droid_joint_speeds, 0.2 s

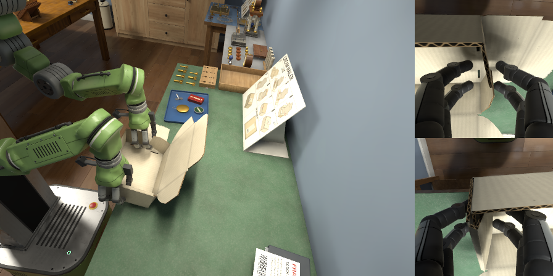R joints -12 -11 64 62 64 -152 -14, 488 -110 888, 0 0 -100, 0 100 0, 27, tips 18 -21 145, 18 22 146, -18 22 145, -18 -20 146. L joints -12 -16 66 64 49 -136 -26, 505 113 883, 12 0 -99, -2 100 0, 33, tips 19 25 147, 18 -24 146, -18 -25 146, -18 25 146. Torso joints 699. Base. Camera 716 -443 1495, 1 71 -70, 99 10 12

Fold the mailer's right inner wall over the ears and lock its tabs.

[-0.06, -0.06, 0.48, -0.39, 0.14, 0.17, 0.04, 0.83, 0.000, 0.018, 0.002, 0.000, -0.035, -0.002, 0.000, -0.031, 0.000, 0.000, 0.033, -0.003, 0.43, -0.14, 0.00, 0.57, 0.98, -0.60, 0.26, 0.70, 0.000, 0.009, 0.000, 0.000, -0.008, 0.000, 0.000, -0.005, 0.001, 0.000, 0.007, -0.002, 0.027, 0.000, 0.000, 0.00]
